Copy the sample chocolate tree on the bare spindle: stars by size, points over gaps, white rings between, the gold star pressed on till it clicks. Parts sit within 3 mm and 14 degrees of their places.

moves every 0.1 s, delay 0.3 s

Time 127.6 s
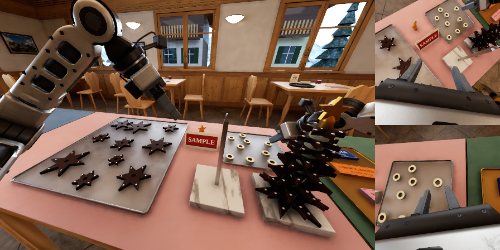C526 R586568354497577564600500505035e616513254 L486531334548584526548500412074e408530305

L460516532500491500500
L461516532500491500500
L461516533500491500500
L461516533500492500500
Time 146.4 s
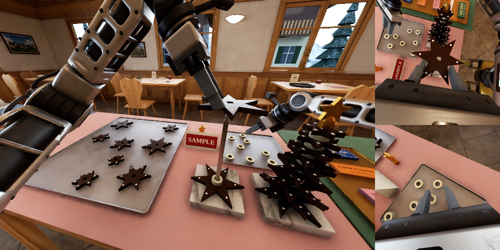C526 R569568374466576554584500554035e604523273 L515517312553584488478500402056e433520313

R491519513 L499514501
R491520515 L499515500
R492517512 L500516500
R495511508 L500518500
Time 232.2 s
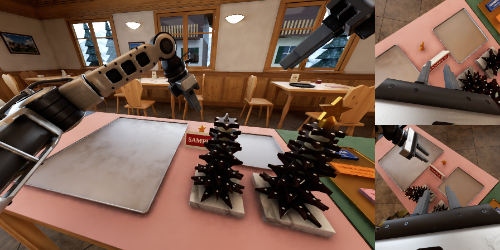C526 R552501326456577547574500568038e608491245 L507541366546586522544500410032e430524313

L505532530501508501500
L506529525501506500500
L507522516501504500500
L506514508
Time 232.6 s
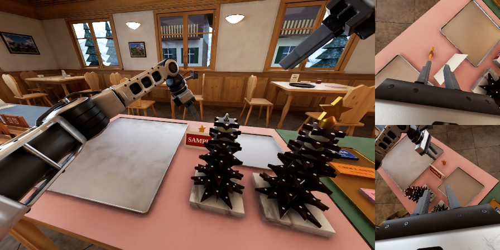C526 R552501326457577547573500568038e608491245 L508556381547587516532500405032e443529315

L504506503
L502502501500500500500
hold
hold
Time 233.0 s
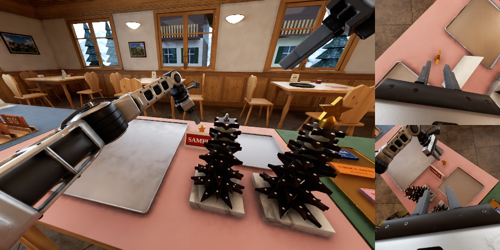C526 R552501326456577547573500568038e608491245 L510563386548587515528500404032e450531315

hold
hold
L504506501
L508514501
L512521502
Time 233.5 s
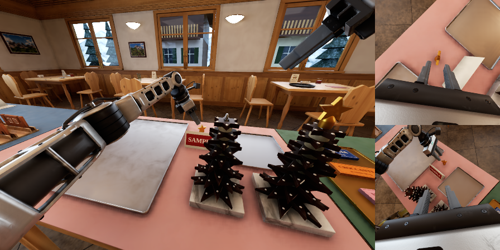C526 R552501326456577547573500568038e608491245 L510563386548587514528500404032e451531315

L512524503
L511519502
L507512502
L503505501
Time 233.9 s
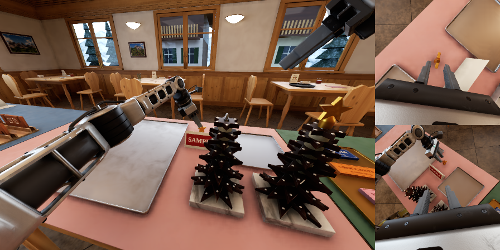C526 R552501326456577547573500568038e608491245 L514570386548587514528500404032e456534315

L501502500
hold
hold
L500500500500499500468
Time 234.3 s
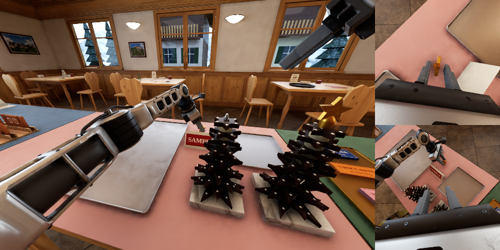C526 R552501326456577547573500568038e608491245 L516574387548587514528500404032e459535315

hold
hold
hold
hold
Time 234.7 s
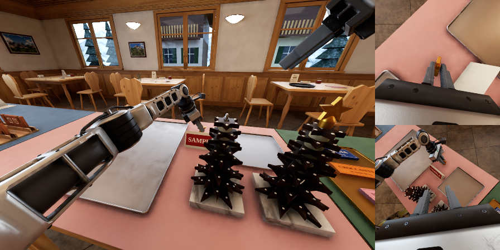C526 R552501326456577547573500568038e608491245 L516575387548587515529500404007e458535315

hold
L500495500500501500500
L500485499
L501472494500502500500
L501460488500505500500
L500454480500508500500e485478500
L501453472500508500500
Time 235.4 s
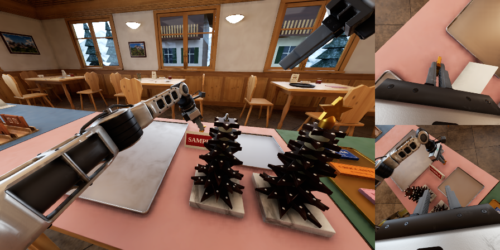C526 R552501326456577547573500568038e608491245 L516572387548587514528500404007e459533314

L500456467499508500500
L501459463499509500500
L502462459499509500500
L502463457500508500500
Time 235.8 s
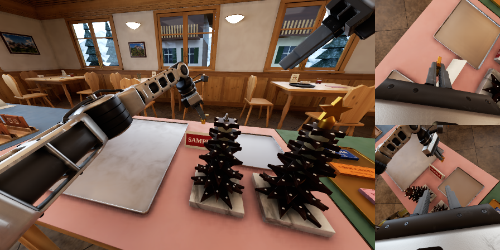C526 R552501326456577547573500568038e608491245 L517553379549587510519501402007e453525315

L501465456500508500500
L501467454499509500500e487486496
L502470452499509500500
L502471451499509500500
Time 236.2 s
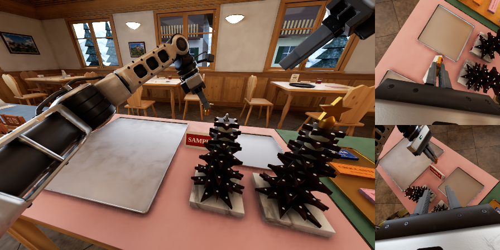C526 R552501326456577547573500568038e608491245 L518535361550587504507501400007e444520314

L502473451499509500500
L501475450499508500500
L501479450499508500500
L502485452500508500500e497491496
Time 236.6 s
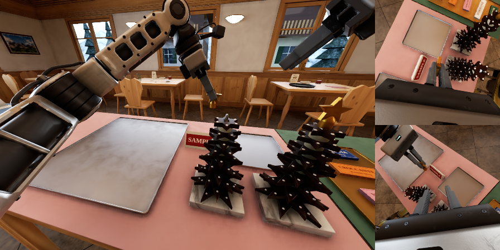C526 R552501326456577547573500568038e608491245 L518520338550587496492501400007e439514312

L502492460500506500500e497493497
L501498473499503500500e497498499
L501501485
L500501494499501500500
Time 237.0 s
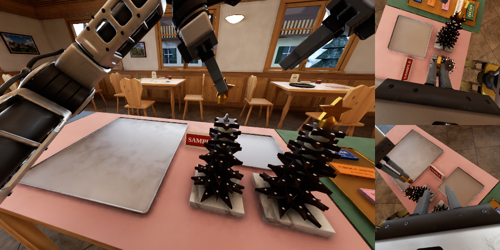C526 R552501326456577547573500568038e608491245 L519512317549587491481501402007e438510310

L500500499
hold
hold
hold
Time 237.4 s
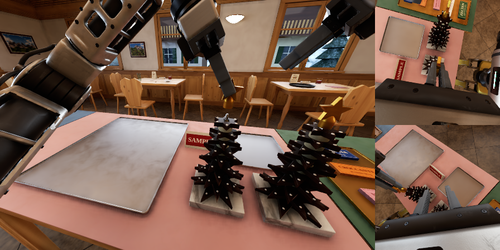C526 R552501326456577547573500568038e608491245 L519512311548587489479500402007e437510311

L501505499
L502510499
L502510500
L500509500500501500500
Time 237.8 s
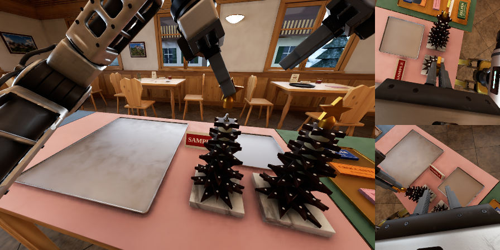C526 R552501326456577547573500568038e608491245 L519512311548587489479500402007e437510311

L500508500
L500508500
L501508500
L501507500
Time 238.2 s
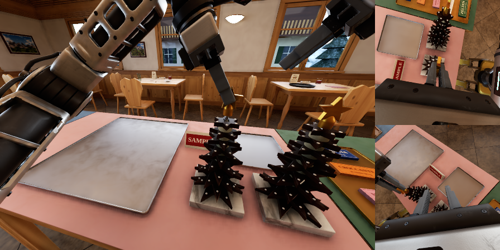C526 R552501326456577547573500568038e609491245 L520517311548587489478500402007e436513311

hold
hold
L501502500
L501501500
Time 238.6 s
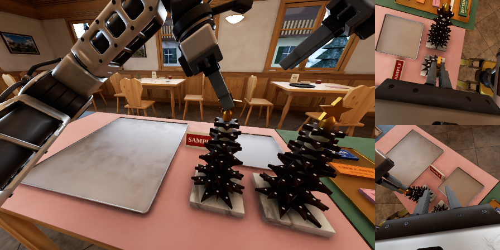C526 R552501326456577547573500568038e609491245 L520519311549586489478500402007e436515312

hold
hold
L501501500500500500525
hold
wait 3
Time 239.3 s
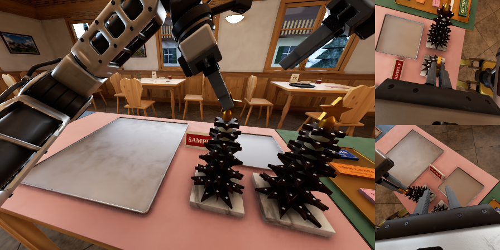C526 R552501326456577547573500568038e609491245 L520519311549586489478500402021e435515312

hold
L498496500
L495490501
L488481502
L480473504
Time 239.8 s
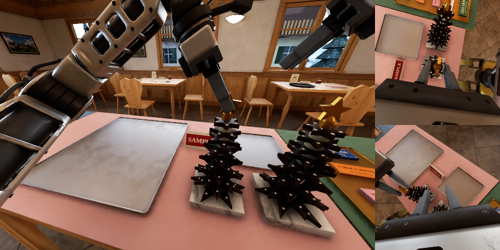C526 R552501326456577547573500568038e608491245 L520519311549587489478500402032e436515312

L472472504
L464476503e480489492
L460490502e467492489
L460509499e460505490
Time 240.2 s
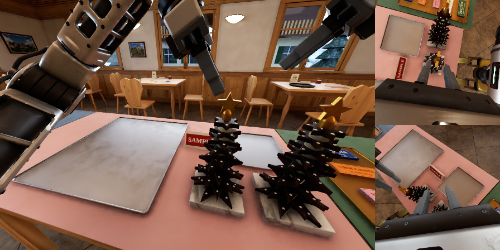C526 R552501326456577547573500568038e608491245 L511508312549586489478500402032e433510310

L463520497
L468522498500500501500
L475517498
L483509499
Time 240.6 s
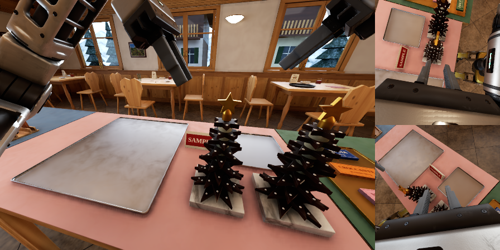C526 R552501326456577547573500568038e609491245 L494510312549586489478500402032e417512306

L490503500
L496500500
hold
hold
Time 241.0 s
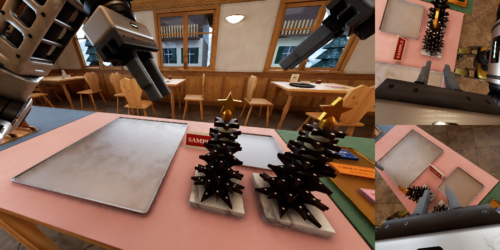C526 R552501326456577547573500568038e609491245 L486514311549587489478500402032e409517303

hold
hold
hold
hold
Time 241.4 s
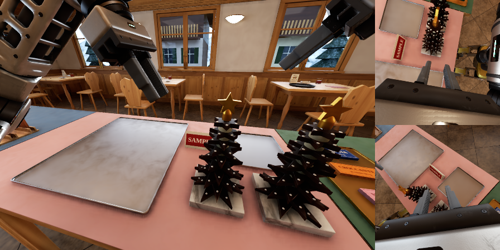C526 R552501326456577547573500568038e608491245 L486514311548587489478500402032e409517303

hold
hold
hold
hold
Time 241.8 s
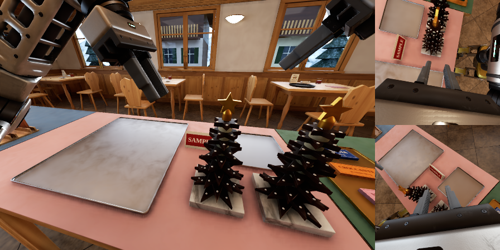C526 R552501326456577547573500568038e608491245 L486514311548587489478500402032e409517303

done
